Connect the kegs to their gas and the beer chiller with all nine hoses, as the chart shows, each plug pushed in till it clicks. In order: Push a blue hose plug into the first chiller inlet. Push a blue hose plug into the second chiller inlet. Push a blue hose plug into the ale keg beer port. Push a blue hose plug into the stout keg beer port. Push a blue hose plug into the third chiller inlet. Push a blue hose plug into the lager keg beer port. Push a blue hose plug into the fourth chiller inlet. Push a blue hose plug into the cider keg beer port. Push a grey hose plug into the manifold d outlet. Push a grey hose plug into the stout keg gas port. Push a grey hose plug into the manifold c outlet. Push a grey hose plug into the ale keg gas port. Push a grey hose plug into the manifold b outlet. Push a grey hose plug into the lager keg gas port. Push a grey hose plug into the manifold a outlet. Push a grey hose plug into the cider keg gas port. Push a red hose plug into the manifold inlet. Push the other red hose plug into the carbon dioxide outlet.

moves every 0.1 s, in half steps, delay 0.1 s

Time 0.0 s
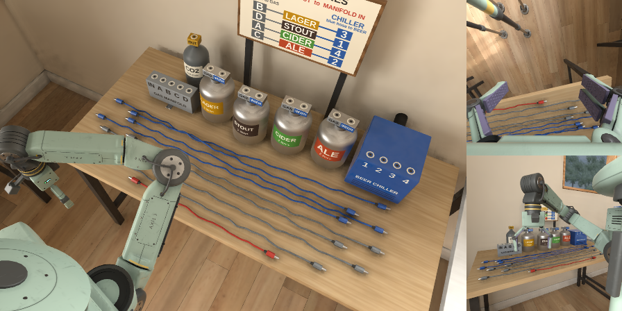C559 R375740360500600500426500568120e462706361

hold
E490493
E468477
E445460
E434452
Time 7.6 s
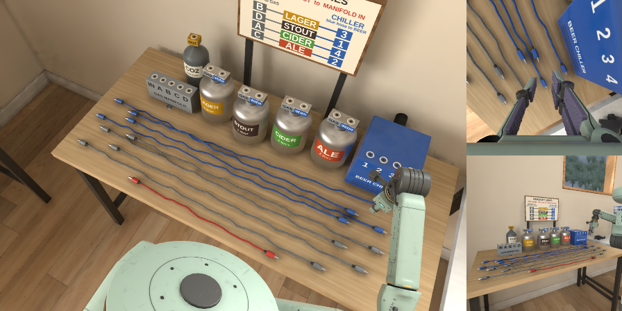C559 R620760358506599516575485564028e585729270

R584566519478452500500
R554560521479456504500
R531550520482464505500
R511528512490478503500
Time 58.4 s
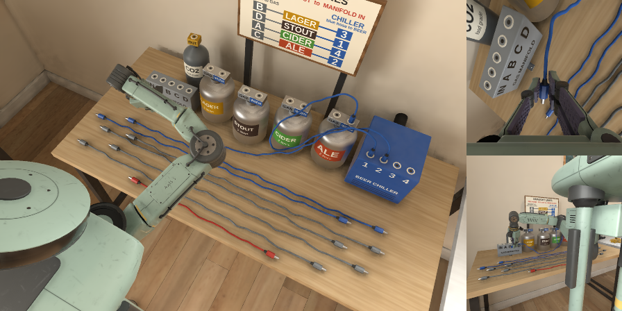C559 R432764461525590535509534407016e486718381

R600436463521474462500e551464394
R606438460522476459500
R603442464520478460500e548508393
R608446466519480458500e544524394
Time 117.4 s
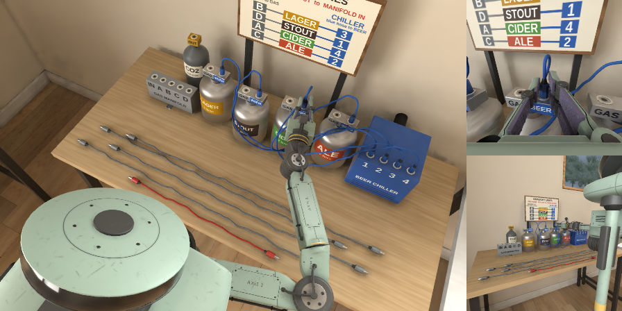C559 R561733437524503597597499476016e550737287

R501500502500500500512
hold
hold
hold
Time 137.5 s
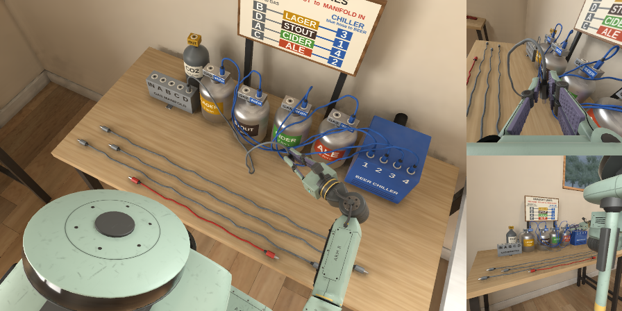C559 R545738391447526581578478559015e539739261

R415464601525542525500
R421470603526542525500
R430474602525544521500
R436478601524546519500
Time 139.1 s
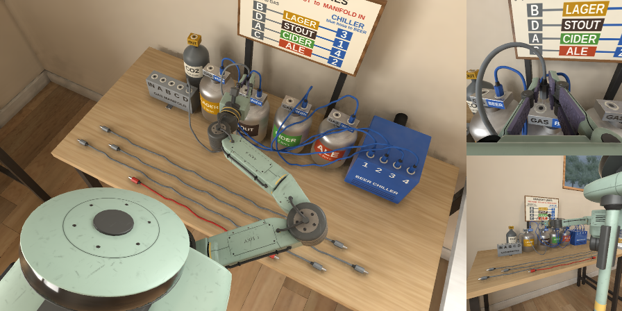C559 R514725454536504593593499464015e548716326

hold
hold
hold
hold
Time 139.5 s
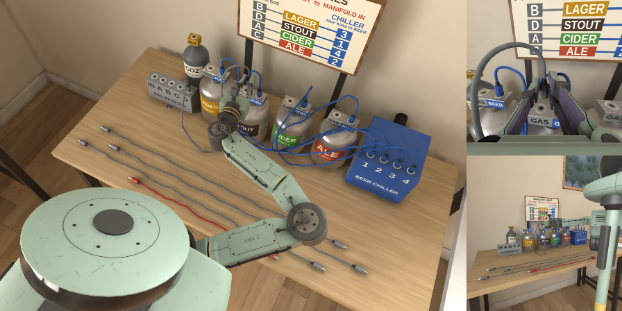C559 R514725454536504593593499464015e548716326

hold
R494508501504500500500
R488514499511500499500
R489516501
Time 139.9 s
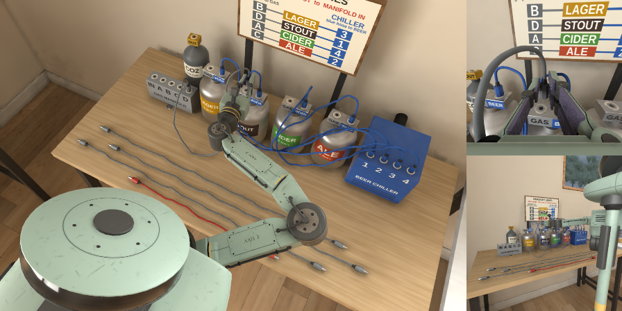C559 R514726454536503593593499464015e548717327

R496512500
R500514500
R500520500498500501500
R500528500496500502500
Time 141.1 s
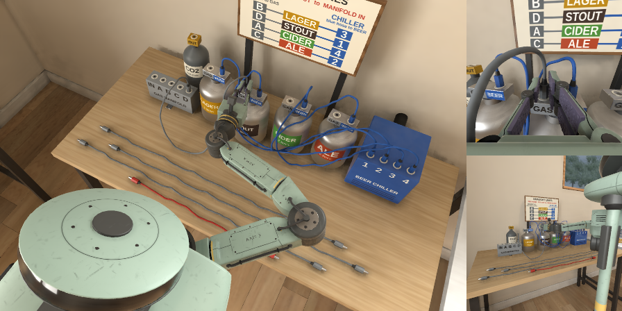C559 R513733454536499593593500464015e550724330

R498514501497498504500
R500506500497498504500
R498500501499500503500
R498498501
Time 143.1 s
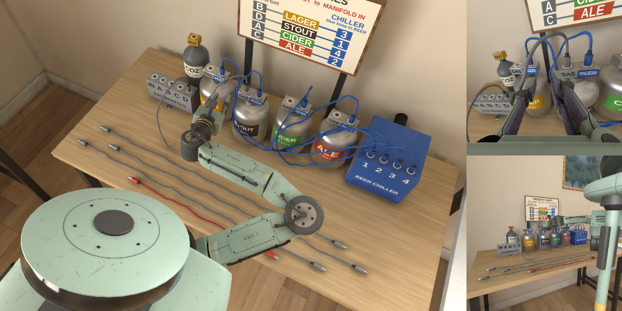C559 R485735440527536589590523463029e544713339

R368520499464508544500
R365522505463510542500
R365524510465514541500e416488616
R369524512466518538500e409490606
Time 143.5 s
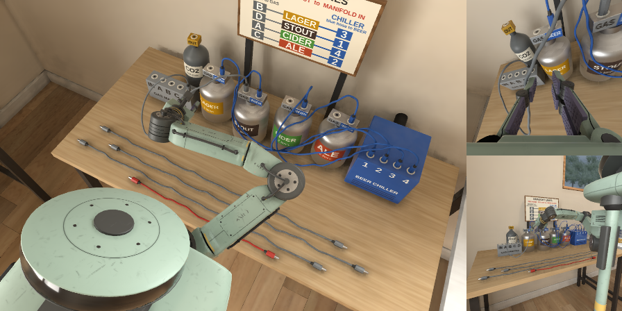C559 R458739440516564575578538450028e529710363

R370524514467520536500e403498599
R369526517469522532500e395506593
R371528520471528531500e389510585
R372532522472532528500e384516577
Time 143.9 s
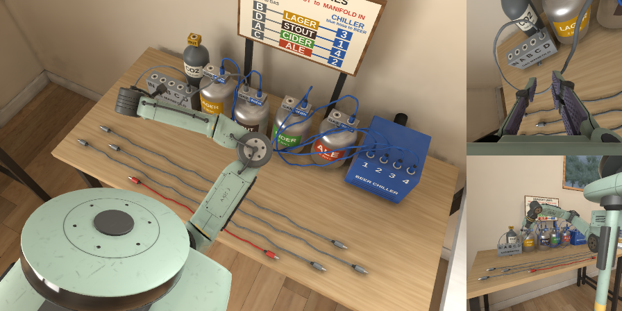C559 R431744443509583555558541430029e507710383

R376534522474534527500e383520566
R375538525475538525500e379526557
R381540527476542524500e379530545
R381546527476546524500e379536536
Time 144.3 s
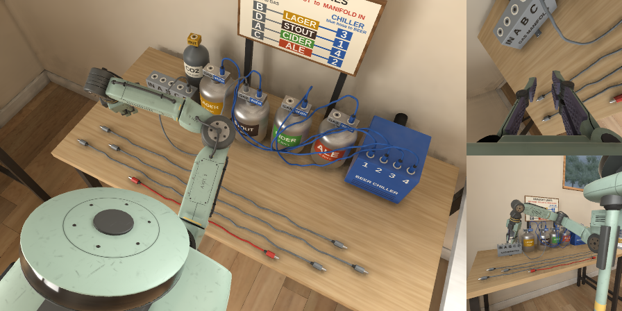C559 R405751447505593536530533410029e481715395

R389552529478550523500e379536527
R399558528478554518500
R417562523477556517500
R435566518477558512500
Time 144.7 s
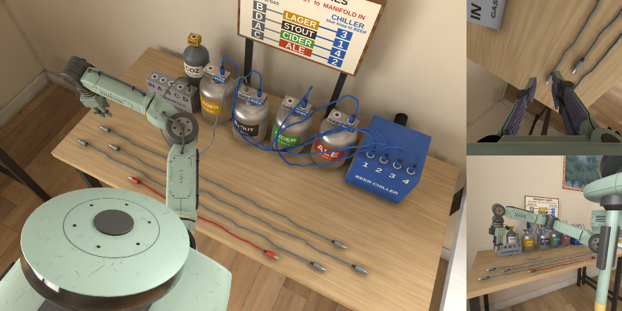C559 R382762452501598517491517402029e456723399

R457562513480554508500
R477552508481544503500
R492536506488530502500
R500516504494514501500
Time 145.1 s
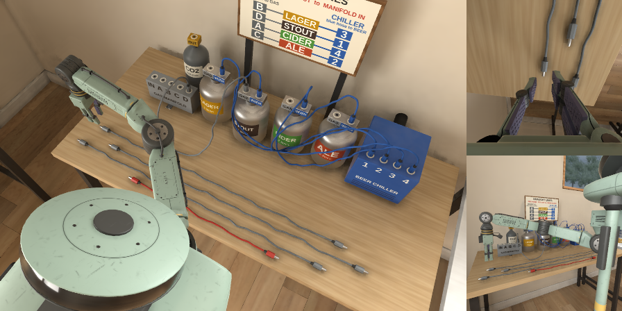C559 R374774454500600501457501410029e443730398

R501502502500504500500
hold
R501500502
R511510499
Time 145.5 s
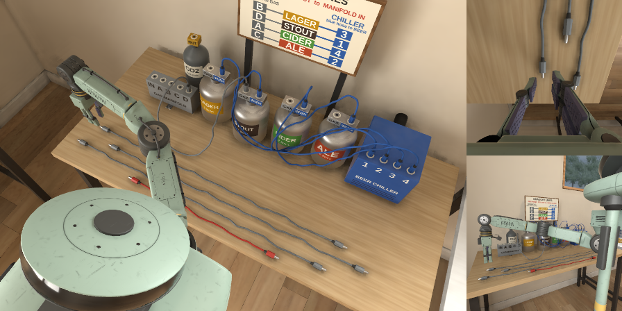C559 R374775454500600500454500411029e443730398

R528526492500502500500e546508510
R535542489500504500500
R528552490500504500500
R514552493
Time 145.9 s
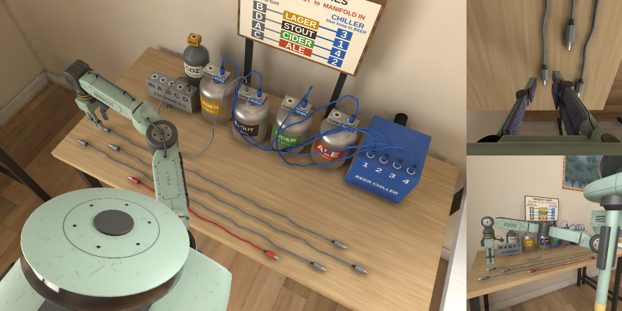C559 R379780453500600501452501412029e450732400

R507546496498502501500
R504538498
R503528501
R501518502
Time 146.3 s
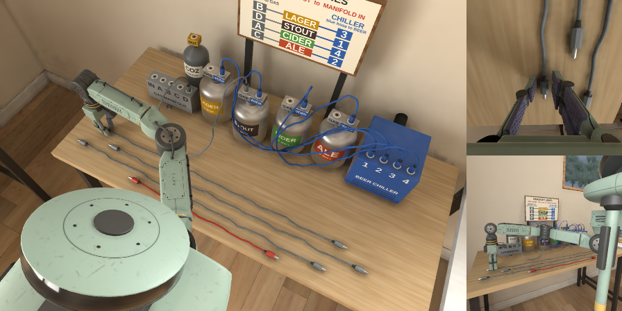C559 R381790452500600500451500413029e455738401

hold
hold
R499500498500500500472
hold
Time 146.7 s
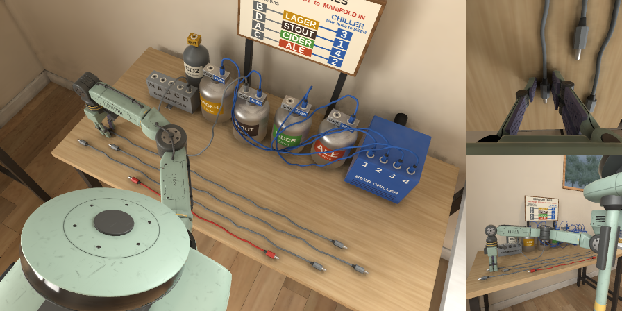C559 R381792452500600500451500413028e455739401

R500500500
hold
hold
hold
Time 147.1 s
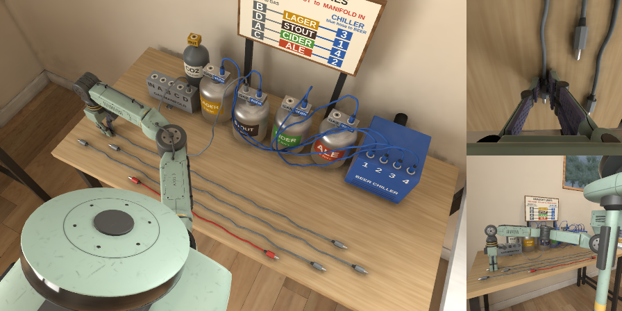C559 R381792452500600500451500413016e455739401

hold
hold
R503476501506484499500
R507450501511466499500e518466500
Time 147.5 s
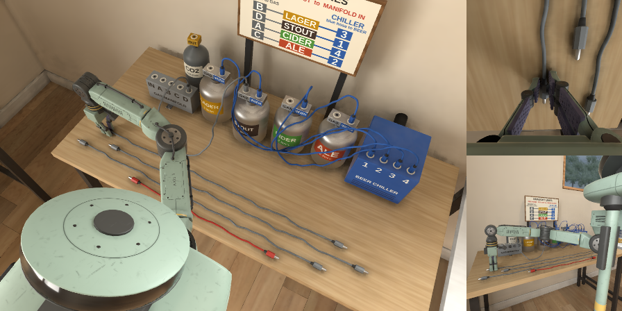C559 R381791452500600500452500412015e454739401

R516432501516450496500e529454499
R526432502517442493500e537456497
R537436506518436491500e547462495
R547442507519438488500e555464494
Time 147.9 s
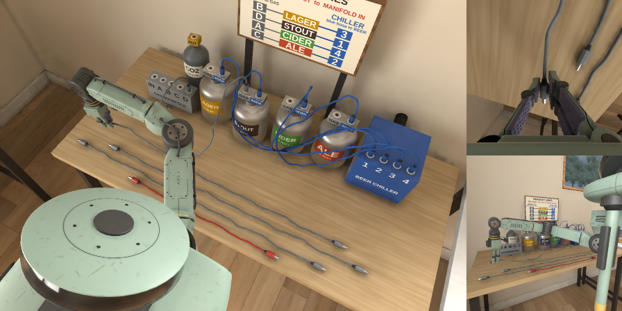C559 R385778453501599512487512402015e460731400

R554448508522438486500e565464491
R561454509525440483500
R567460512527442479500
R571464515531444477500
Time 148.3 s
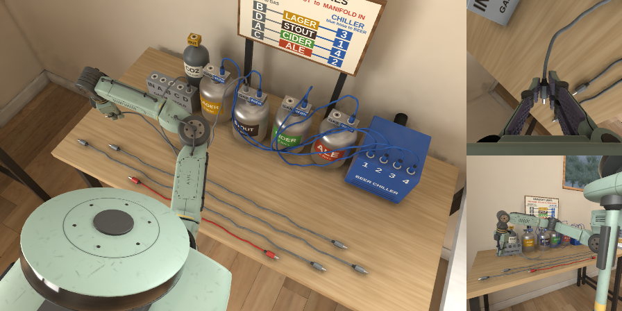C559 R396767455502595530532527409015e473724399

R575470517534448475500
R576474521537452472500e586470466
R580480523540458468500e582468462
R579482526541464467500e573470459
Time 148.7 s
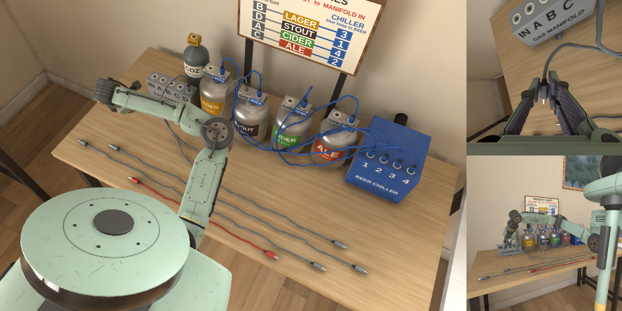C559 R412761459504584554567538436015e491718393

R581486530546468462500e569478459
R579488535549474461500e563508469
R576490537548484459500e550516478
R573492541548492459500e529500482
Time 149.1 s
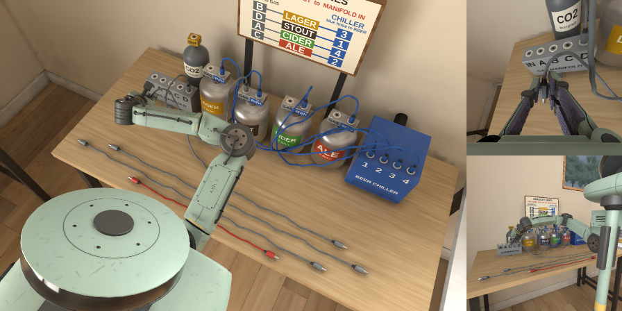C559 R428759465509560580588533465015e506715386

R570494547550498453500e510496493
R564494548548504454500e502524508
R556496550545508456500e490536519
R550498553541512458500e476526524
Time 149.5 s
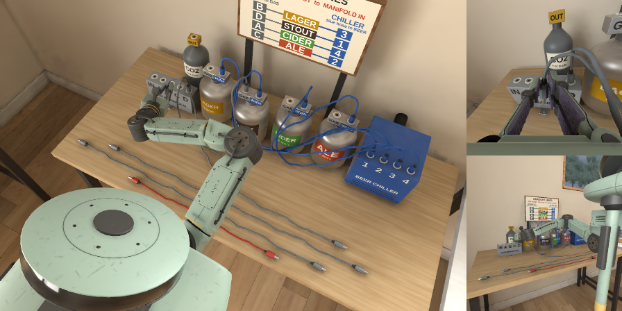C559 R442757475523525594595514473015e509717384

R540498554532512467500e469516523
R529498550523508479500e474514518
R517500532511504490500
hold
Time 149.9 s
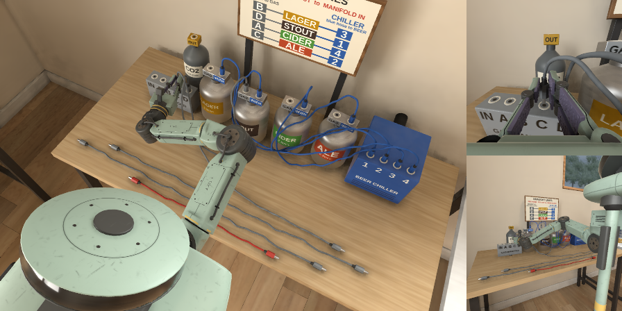C559 R450757485531499595595500469015e505722388

hold
R499500498500500500500
R500500500
hold
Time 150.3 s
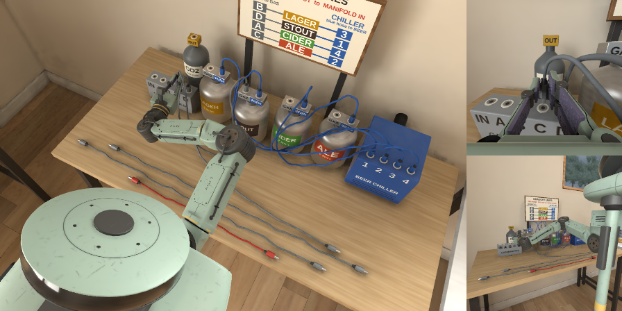C559 R450757486532498595595499468015e504722389

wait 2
R498508501502500499500
R496514502504500498500
R499516503504500498500
R501512502
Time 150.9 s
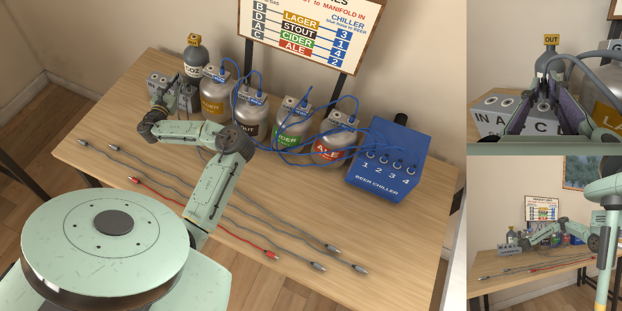C559 R450759486532497595595499468015e503723389

R500514500
R500520500498500501500
R500528500496500502500
R501536502495500503500
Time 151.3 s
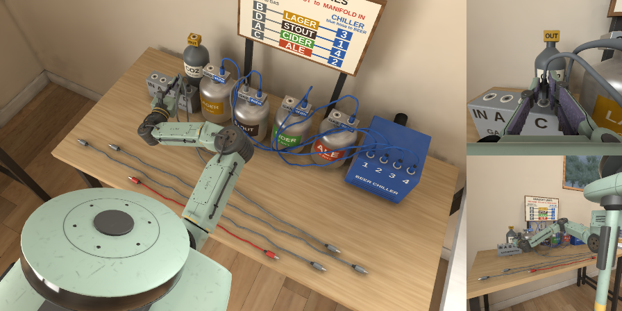C559 R450761486532496595595499468015e503725390

R499538503494500501500
R499536503492500502500
R499538503
R501534502
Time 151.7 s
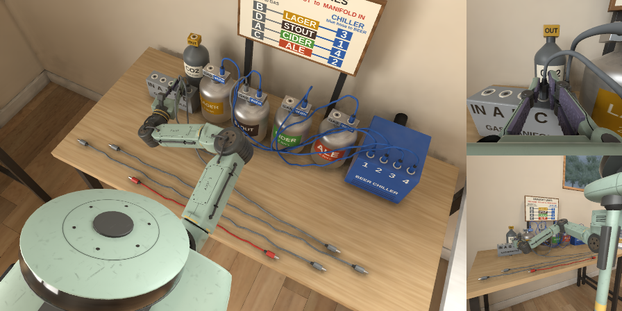C559 R450764486532497595595500468015e503728391

hold
R501532502
R498524501494498501500
R498514501496498500500
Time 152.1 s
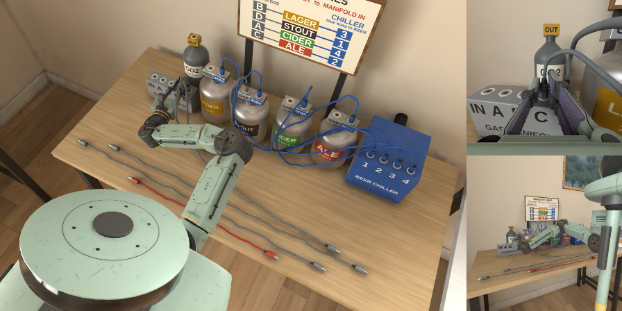C559 R450764486532496595595500468015e503728391

R501508502498500501500
R501502502500500500500
R501500502
Re494490501
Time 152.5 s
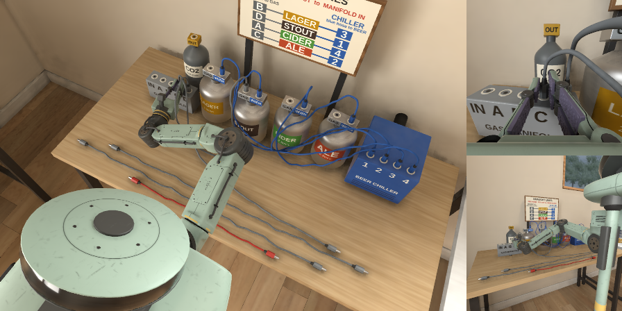C559 R450764486532496595595499468015e503728391

hold
hold
R500500500500500500513
hold
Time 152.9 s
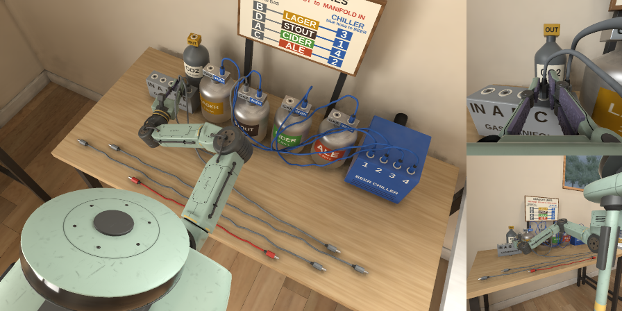C559 R450764486532496595595499468015e502727391

hold
hold
hold
hold
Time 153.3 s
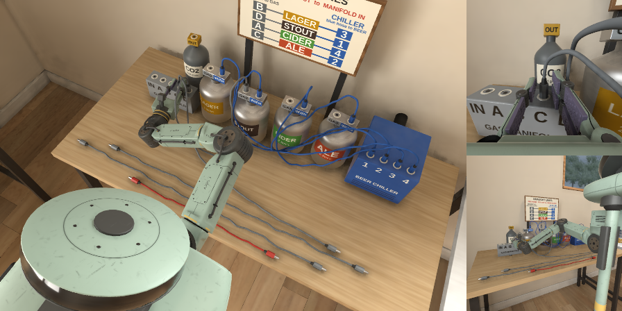C559 R450764486532496595595499468029e502727391

R498500496500498500500
R496496466497488506500
R496492432493474513500
R506486409491460521500
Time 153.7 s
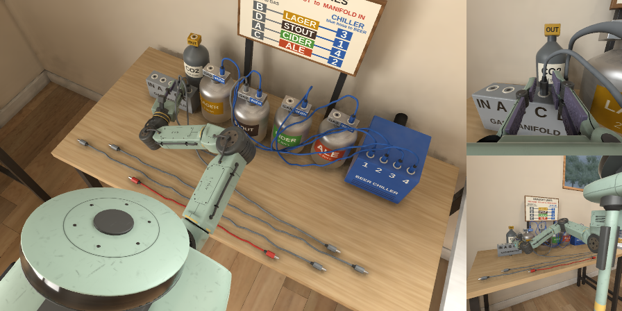C559 R449764479524500597597503476029e509724387

R517486399488450524500
R532486393485446528500
R544486391485446528500
R558486391485450524500
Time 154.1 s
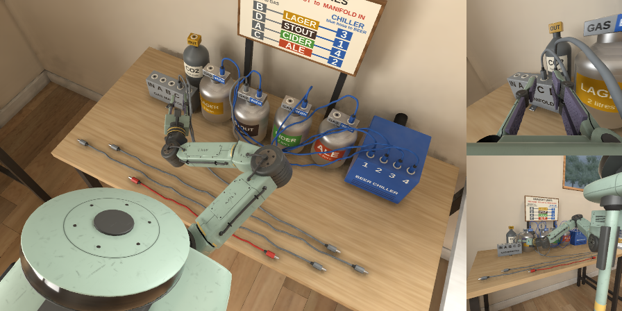C559 R454761461492509599598518506029e528717368

R572488388482454518500
R581488392483460511500
R589490394484464508500
R597492397486468503500
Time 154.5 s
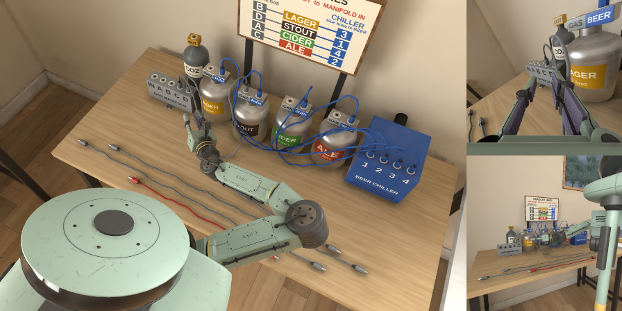C559 R471758436459519589589532534029e550717315

R602492397487472498500
R604492400490474494500
R603494403491476491500
R604496405492478489500
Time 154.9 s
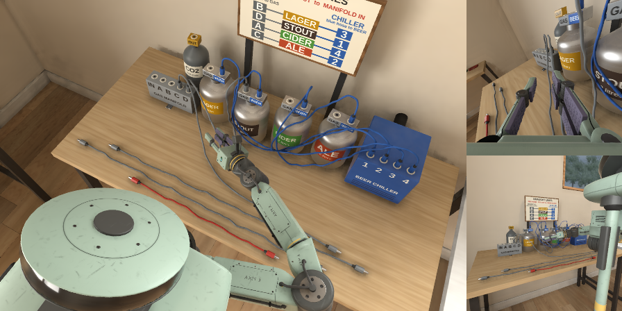C559 R491757415445527579583532546029e547728280

R605496404494478485500
R605498404495478482500
R605500407494480480500e469508446
R606500406493480479500e472494456
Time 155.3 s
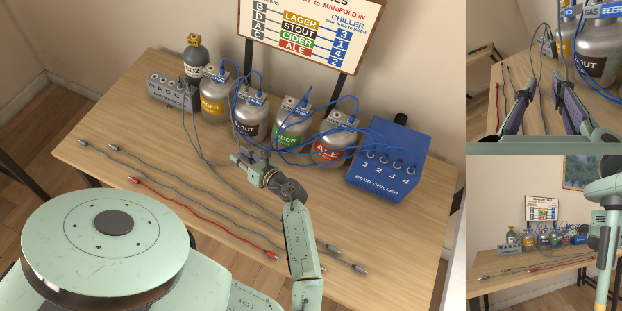C559 R513756396438537569579524557029e540734263

R606500406494482476500e476488467
R608504405492482472500e481486476
R606506408491482471500e486478487
R609508407490482467500e489472492
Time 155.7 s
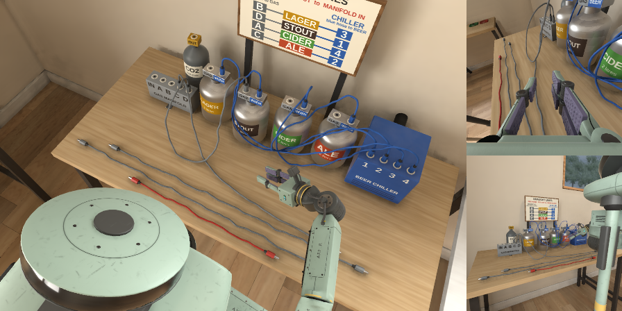C559 R534757377439552560575513565029e535731257

R607510408487482466500e492470497
R609514407483484464500e495466503
R606518413482484462500e497466508
R608520414479484459500e499464512
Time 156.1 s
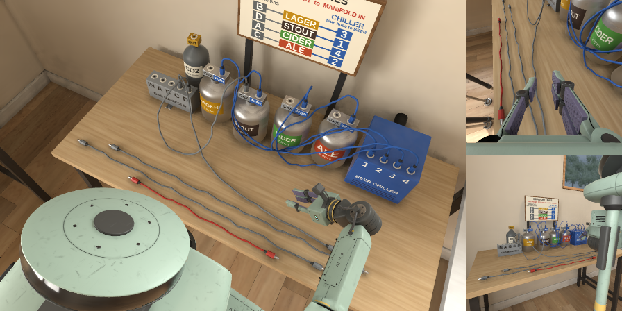C559 R554759360446569549570503572029e534727257

R605526416475484457500e498462513
R604532418470482452500e496456514
R592536427467482450500
R578542439464482449500
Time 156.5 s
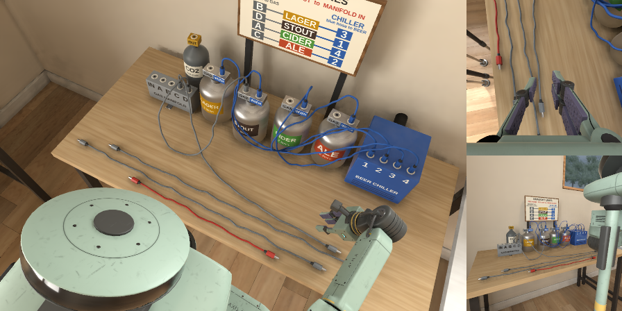C559 R575765344466589530560496580029e533719259

R561546452463482452500
R541544470466482457500e499488507
R525538483471484466500e505502504
R511524494483490480500
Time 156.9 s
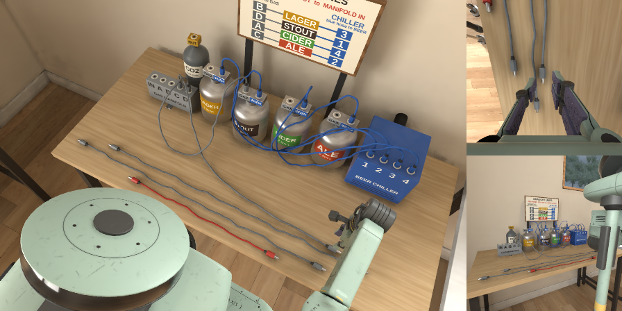C559 R586774335494600505549498587029e533714261

hold
hold
hold
R484520508500504500500
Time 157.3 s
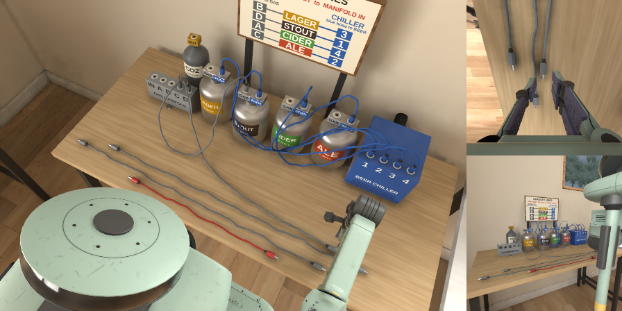C559 R586776335500600500546500589029e533714261

R469542519500508500500
R471554518
R485554510502504499500
R495546503
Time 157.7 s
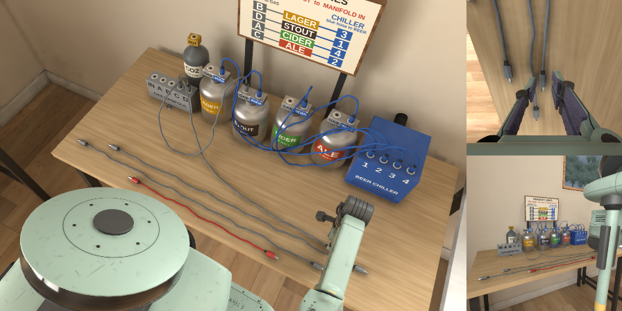C559 R581785337500600500550500587029e534717261

R498532501
R503516505
R506508511
R505508509
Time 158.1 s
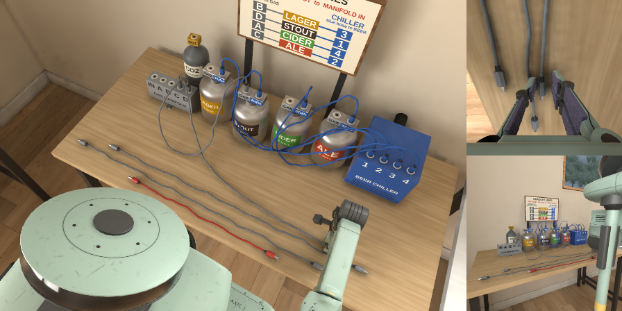C559 R582790338500600500550500587029e535719261

R502512504
R501510502
hold
R500500500
